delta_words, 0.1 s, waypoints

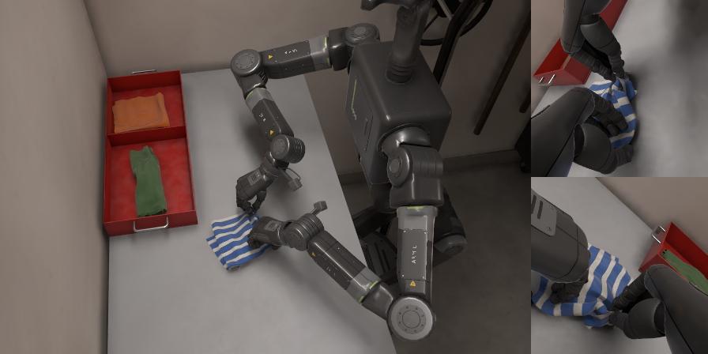R -36 1192 815, -2 100 -8, -94 -5 -35, 0, tips 15 42 124, 22 52 126, 3 48 124, -12 47 122, -28 49 109. L 12 1217 728, -5 100 4, 79 7 -61, 20, tips 15 -28 125, 21 -63 126, 4 -64 125, -13 -64 122, -28 -66 109. Base. Camera 1234, 0 79 62, 100 0 0

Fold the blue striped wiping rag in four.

R left 1 down 1t507540475i497474486m502492495l500500500 L left 3 down 3 away 1 tipaway 0 close 16t500492500i500511499m500508500r500508500l500508500 B500500500
